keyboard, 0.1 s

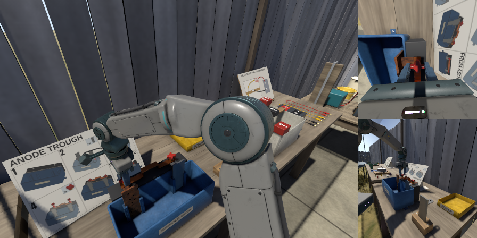R -193 493 389, 1 100 0, -63 0 77, 37. Base. Camera 657, 0 53 85, 100 0 0

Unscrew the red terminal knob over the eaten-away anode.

> q4 x10
